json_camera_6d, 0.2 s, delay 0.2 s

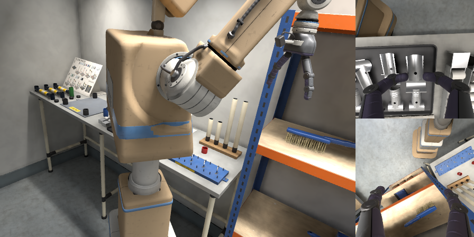R 321 -92 659, -11 92 39, -34 -40 85, 126, tips 0 -74 146, 0 74 147. L -375 38 1427, -10 92 39, -80 -31 51, 27, tips 0 23 130, 0 -20 130. Base. Camera 670, 10 -92 -39
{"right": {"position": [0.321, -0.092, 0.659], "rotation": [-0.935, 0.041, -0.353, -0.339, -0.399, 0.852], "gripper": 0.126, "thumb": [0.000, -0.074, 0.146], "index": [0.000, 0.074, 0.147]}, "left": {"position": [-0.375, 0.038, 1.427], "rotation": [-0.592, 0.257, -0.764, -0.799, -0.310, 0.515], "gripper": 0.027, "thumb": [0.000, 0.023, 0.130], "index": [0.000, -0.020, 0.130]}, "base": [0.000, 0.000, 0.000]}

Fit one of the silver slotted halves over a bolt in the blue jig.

{"right": {"position": [0.321, -0.092, 0.658], "rotation": [-0.935, 0.041, -0.353, -0.339, -0.401, 0.851], "gripper": 0.126, "thumb": [0.000, -0.074, 0.146], "index": [0.000, 0.074, 0.147]}, "left": {"position": [-0.320, 0.010, 1.380], "rotation": [-0.593, 0.252, -0.765, -0.798, -0.309, 0.517], "gripper": 0.012, "thumb": [0.000, 0.018, 0.128], "index": [0.000, -0.011, 0.127]}, "base": [0.000, 0.000, 0.000]}
